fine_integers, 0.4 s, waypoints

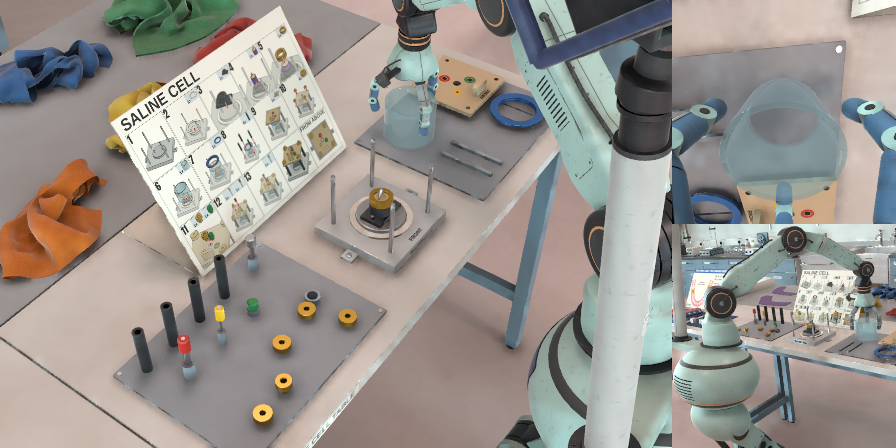R 523 -310 62, 0 0 -100, 82 -57 0, 116, tips 0 -66 147, 57 33 147, -57 33 146. Base. Camera -181 870 1100, 43 -57 -70, -80 -60 -1
52278,-30954,6161,27779,14639,-17,11571,0,-6555,14655,5721,3304,14653,-5703,3313,14647,0,0,0

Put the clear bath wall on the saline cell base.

52290,-30985,6174,27781,14606,-5,10378,0,-5855,14655,5321,3004,14653,-5203,3013,14647,-10,9,0
